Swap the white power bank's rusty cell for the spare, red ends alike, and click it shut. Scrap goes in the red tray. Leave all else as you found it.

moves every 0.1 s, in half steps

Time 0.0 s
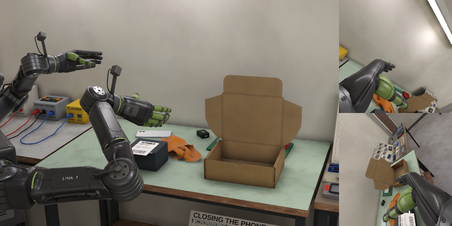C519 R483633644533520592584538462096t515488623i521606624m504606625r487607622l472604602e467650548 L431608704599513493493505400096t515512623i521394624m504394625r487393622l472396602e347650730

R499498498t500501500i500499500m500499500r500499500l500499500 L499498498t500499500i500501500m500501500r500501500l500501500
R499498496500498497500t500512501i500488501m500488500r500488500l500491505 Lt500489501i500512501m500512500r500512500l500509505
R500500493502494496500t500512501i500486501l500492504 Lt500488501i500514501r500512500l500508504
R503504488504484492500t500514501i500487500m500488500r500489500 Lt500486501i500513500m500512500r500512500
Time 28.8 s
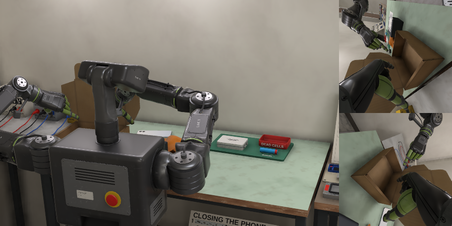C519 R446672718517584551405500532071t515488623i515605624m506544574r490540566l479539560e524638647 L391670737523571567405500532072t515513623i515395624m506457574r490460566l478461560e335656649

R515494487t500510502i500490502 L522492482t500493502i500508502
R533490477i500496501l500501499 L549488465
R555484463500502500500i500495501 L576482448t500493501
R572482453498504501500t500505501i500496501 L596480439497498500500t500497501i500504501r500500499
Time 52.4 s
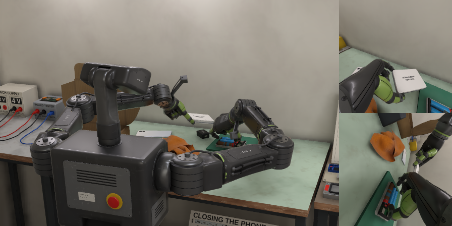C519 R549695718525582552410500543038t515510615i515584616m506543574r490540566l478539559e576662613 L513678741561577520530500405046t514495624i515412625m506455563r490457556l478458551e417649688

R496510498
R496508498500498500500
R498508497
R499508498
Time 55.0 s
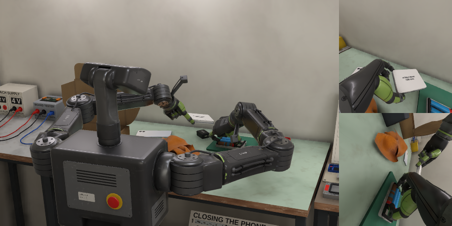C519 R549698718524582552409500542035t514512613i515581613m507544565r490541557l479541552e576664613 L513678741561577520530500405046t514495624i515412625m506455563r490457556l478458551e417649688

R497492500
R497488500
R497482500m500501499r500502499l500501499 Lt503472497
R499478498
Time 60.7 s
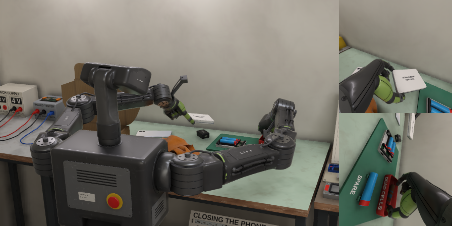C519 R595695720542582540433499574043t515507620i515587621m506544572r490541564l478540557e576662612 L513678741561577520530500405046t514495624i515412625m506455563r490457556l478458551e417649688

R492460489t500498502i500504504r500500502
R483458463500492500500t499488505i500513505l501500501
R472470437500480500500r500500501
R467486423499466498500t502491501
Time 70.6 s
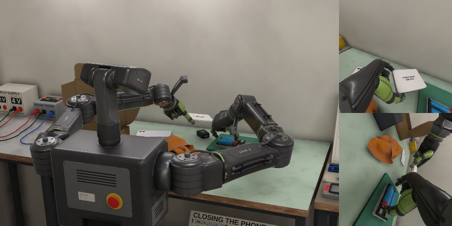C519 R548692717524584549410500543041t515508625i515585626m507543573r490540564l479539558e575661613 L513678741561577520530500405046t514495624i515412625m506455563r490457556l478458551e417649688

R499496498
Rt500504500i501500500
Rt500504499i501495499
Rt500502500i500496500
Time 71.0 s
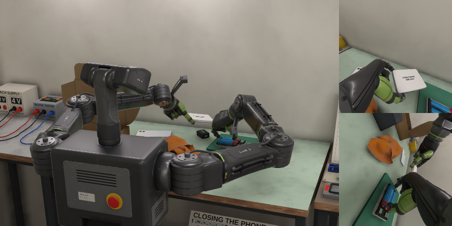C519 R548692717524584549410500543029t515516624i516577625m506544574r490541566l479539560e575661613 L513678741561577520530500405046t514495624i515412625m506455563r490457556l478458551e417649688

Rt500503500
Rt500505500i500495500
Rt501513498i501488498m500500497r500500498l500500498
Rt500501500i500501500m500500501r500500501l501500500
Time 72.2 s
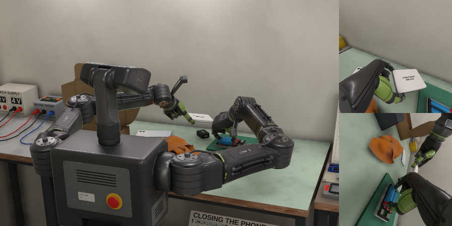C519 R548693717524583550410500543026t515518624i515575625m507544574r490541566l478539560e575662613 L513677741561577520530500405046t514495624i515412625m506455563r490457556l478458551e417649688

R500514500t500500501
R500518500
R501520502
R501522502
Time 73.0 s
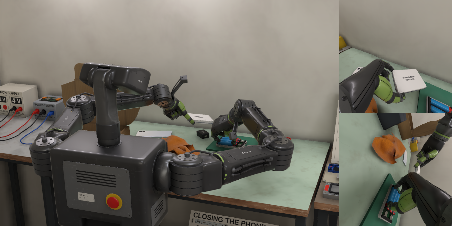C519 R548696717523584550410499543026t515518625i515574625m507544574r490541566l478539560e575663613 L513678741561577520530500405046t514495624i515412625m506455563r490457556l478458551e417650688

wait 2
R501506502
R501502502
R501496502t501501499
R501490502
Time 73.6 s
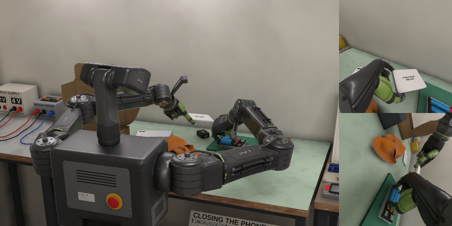C519 R548696717524584549410500543025t515519624i515575626m507544574r490541566l478539560e575663613 L513678741561577520530500405046t514495624i515412625m506455563r490457556l478458551e417649688

R500486500i499501500
R499482498
R498480497498506504500t499499501i500499500
R499476498495514511500i500499500e500482503
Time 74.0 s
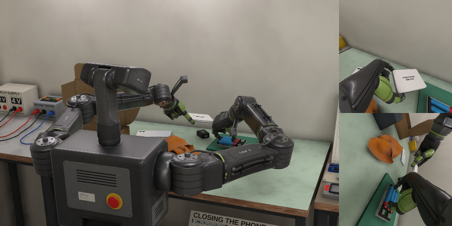C519 R548693717523585548411498546026t515519624i515575626m507544574r490541566l478539560e575662613 L513678741561577520530500405046t514495624i515412625m506455563r490457556l478458551e417649688

R506474501494524519500
R514472500491536526500t500501500i500499500
R523478498489546533500t501506499i501493499m500500499r500500499l501500499
R532482500487550537500t500502500i500498500m499500500r500499500l501500500
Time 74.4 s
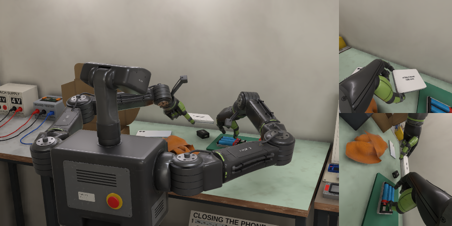C519 R552688717516592536430485570021t515521624i515571625m507544574r490540566l479539559e576659612 L513678741561577520530500405046t514495624i515412625m506455563r490457556l478458551e417649688

R534490500485552538500t501508499i501493499m500500499r500500499l500500499
R536492499486554539500t499500500i500501500m500500501r500500501l500500501
R535494497486554539500t500499500
R538494498486554539500e504488495
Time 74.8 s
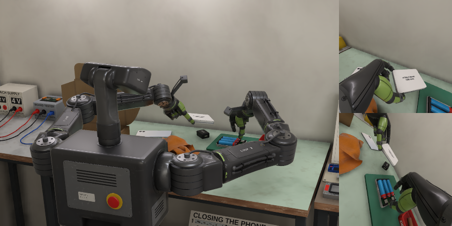C519 R560687716500598522468479593020t515523624i515571625m506544575r490540566l479539560e577658610 L513678741561577520530500405046t514495624i515412625m506455563r490457556l478458551e417649688

R533494498485552538500
R530494498485552538500t500499500l500500499
R528496497486554539500
R525494497486554539500
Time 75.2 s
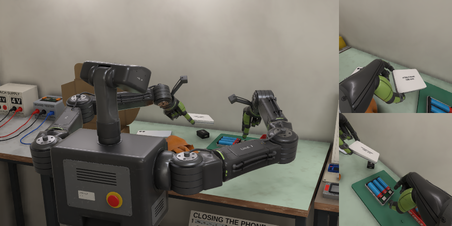C519 R566687716478596516512486598021t515522624i515572625m506544575r490540566l478539559e578656609 L513678741561577520530500405046t514495624i515412625m506455563r490457556l478458551e417649688

R519496496486548535500
R515498497489540530500
R510498497492528520500
R508498497495518511500
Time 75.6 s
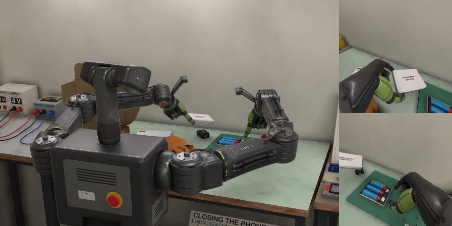C519 R569687715464592517539499592021t515522624i515572625m506544575r490540566l478539559e578655609 L513678741561577520530500405046t514495624i515412625m506455563r490457556l478458551e417649688

R502496499497508507500
R500496500500504503500
hold
hold
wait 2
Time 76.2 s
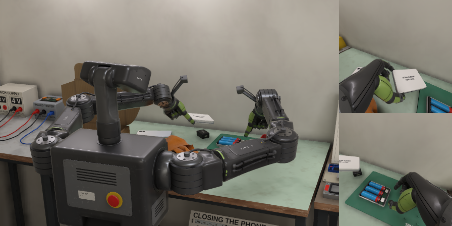C519 R570686715463591517542500591021t515522624i515572625m506544575r490540566l478539559e578655609 L513678741561577520530500405046t514495624i515412625m506455563r490457556l478458551e417649688

hold
L508506494
L522514489
L538524485499506498500
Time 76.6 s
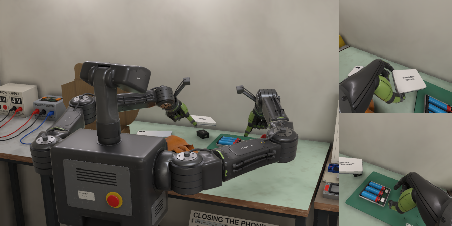C519 R570686715463591517542500591021t515522624i515572625m506544575r490540566l478539559e578655609 L517680740561577519530500405046t514495624i515412625m506455563r490457556l478458551e419650688

L549532482499514496500
L555536480499530491500
L558534481497542485500e510536500
R496496498 L559530480496550483500e509534499
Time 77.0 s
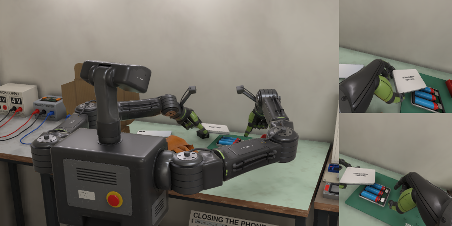C519 R570686715463591517542500591021t515522624i515572625m506544575r490540566l478539559e578655609 L530688735569572501506496400046t514495624i515412625m506455563r490457556l478458551e424656688

L560524477496552483500
L554520479496550483500
L547510483496548483500
L532506490498538487500
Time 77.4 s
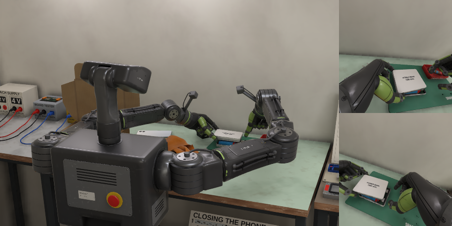C519 R570686715463591517542500591021t515522624i515572625m506544575r490540566l478539559e578655609 L541692730572564473469494405046t514495624i515412625m506455563r490457556l478458551e429664686

L521502492500526490500
L513500493500514493500
L507500495499508496500
L500498497
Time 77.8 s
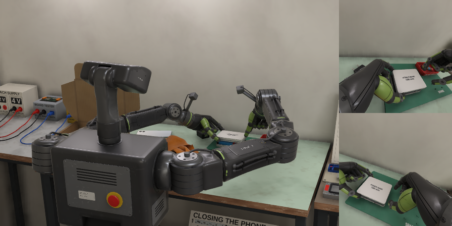C519 R570686715463591517542500591021t515522624i515572625m506544575r490540566l478539559e578655609 L544693729571561465459495409046t514495624i515412625m506455563r490457556l478458551e434668684

hold
hold
hold
hold
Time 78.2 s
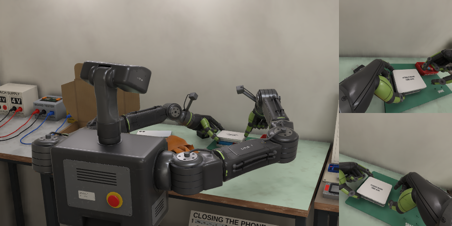C519 R570686715463591517542500591021t515522624i515572625m506544575r490540566l478539559e578655609 L544693729571561465459495409046t514495624i515412625m506455563r490457556l478458551e434668684

L493500500497500495500
L490506503496498491500
L491510501495498489500
L494508499496500491500
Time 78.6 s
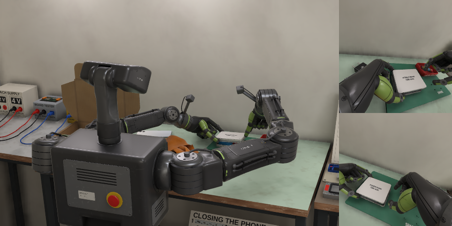C519 R570686715463591517542500591021t515522624i515572625m506544575r490540566l478539559e578655609 L543694729575556464460495409046t514495624i515412625m506455563r490457556l478458551e432671684

L496506498
L496506498
L498506497
L499504498
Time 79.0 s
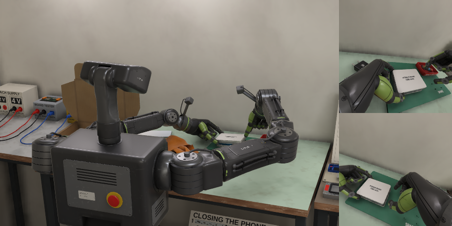C519 R570686715463591517542500591021t515522624i515572625m506544575r490540566l478539559e578655609 L543696729575555463459495409046t514495624i515412625m506455563r490457556l478458551e432673684

L500502497
L502500496501500502500
L502498496502500506500
L500498497503500508500
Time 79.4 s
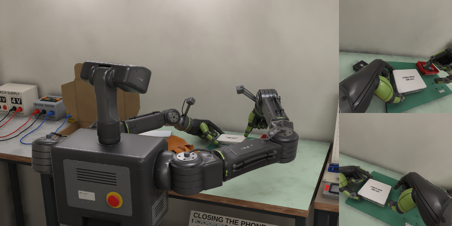C519 R570686715463591517542500591021t515522624i515572625m506544575r490540566l478539559e578655609 L544696729574556464460495409046t514495624i515412625m506455563r490457556l478458551e433673683

L498498497503500508500
L498500497505500507500
L498500497503500505500
hold
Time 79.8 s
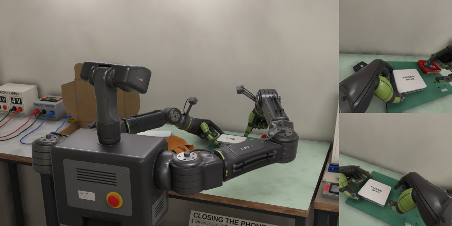C519 R570686715463591517542500591021t515522624i515572625m506544575r490540566l478539559e578655609 L544697729571561466460495409046t515494624i515412625m506455563r490457556l478458551e434671683

hold
R476500515499500498500
R452502529 Lt501479499i501519499
R434510542498500497500 Lt500493500i500507500
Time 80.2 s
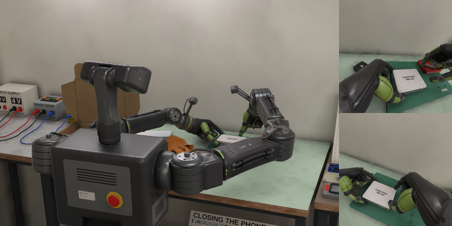C519 R564687719464592517542500591021t515522624i515572625m506544575r490540566l478539559e576655612 L544697729571561466460495409046t515495624i515412625m506455563r490457556l478458551e434671683

R434518545498502497500 Lt500501500i500499500
R453526531498502497500 Lt500503500i500497500
R478530511499502496500 Lt500505500i500496500
R494526499 Lt500509500i500491500m500501505r500502504l500501501
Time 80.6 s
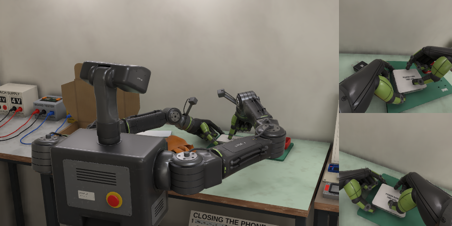C519 R556693725466593516543500590021t515522624i515572625m506544575r490540566l478539559e571656619 L544697729571561465460495409052t515499624i515409625m506455563r490457556l478458551e434671683

R499516498 Lt500507500i500490500m500502507r500501503l501502505
R499514498 Lt500503500i500493499m500501507r500502507l500501504
R497520500 Li500501500m500500506r500500504l500501503
R497524500t499505500i500496500m500500499r500500499 L498498501t500499500r500500504l500500502
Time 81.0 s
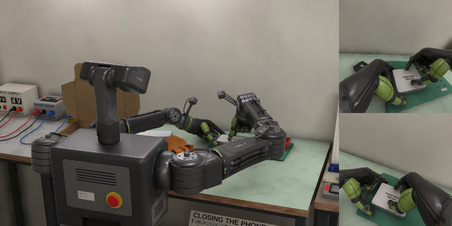C519 R556694725466592517543500590021t517521624i516572625m506544575r490540566l478539559e571657619 L544697729571561466460495409061t515504624i515401625m506457571r490459562l478460555e434671683

R497528500t499512498i501489498m500500497r500500497l501501498 Lm500499503r500500502
R497530500t500519496i502483496 Li500501500r500500502l500500502
R497532500t500517496i502486496m500500497r500500497l501501497e502506499 Lm500500501
R498532501t498498501i499510502m500500502r500500502l500500501 Lr500501501l500500502
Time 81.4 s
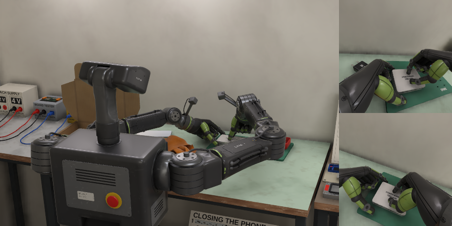C519 R556695724465592516543500590006t519529622i517557622m506544571r490540563l479540557e571657619 L544696728571561466460495409059t515504624i515403625m506456574r490459565l478460558e435671683

R500528503499500498500t496493502i498515504r500500502 Lr500501501l501500501
Rt494491502 Lr500501501l501500501
Rt494490502i498510502r500500501
Rt493490502i498512502l500499501
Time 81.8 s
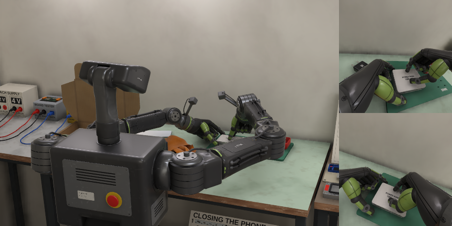C519 R556694725465592517543500590013t518527624i516565624m506544574r490540566l479540559e571657619 L544697729571561466460495409059t515504624i515403625m506457574r490460566l479460559e435671683

Rt493489502i498513502
Rt492488501i498512501 L500500503
Ri498512501
Rt492487501
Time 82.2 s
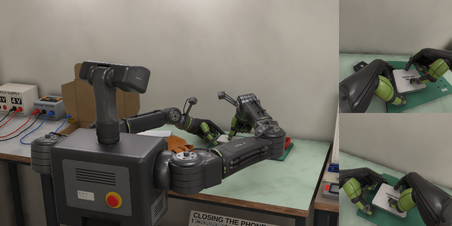C519 R556694725465592517543499590017t517526624i515571625m506544574r490540566l478539559e571657619 L544697729571561465460495409059t515504624i515403625m506457574r490460566l479460559e435671683

Rt491486501i498510501
hold
Rt491485501
R499524496t491471499i499522499 Lt500501500i500499500
R499508496t491456495i500537496 L500498500
R497486490t491444489i501535494 L498486501t500508499i500492499
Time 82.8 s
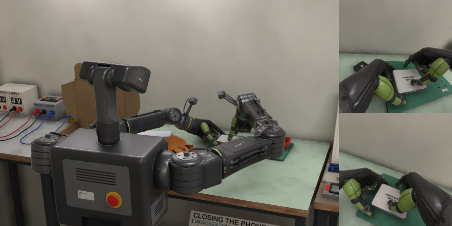C519 R556694726465592516543500590043t515511625i514594625m506544574r490540566l478539559e571657620 L544697729571561465460495409060t515505624i515402625m506457574r490460566l479460559e435671683

R497458482t494456487i502514498 L493468500i500491498
R497426472t503493498i501499501 L482444496502500503500
R497428455t506509505i500494503 L471426487508502511500i500499500e470444517
R499442447t505515507e522472462 L462422481514504520500
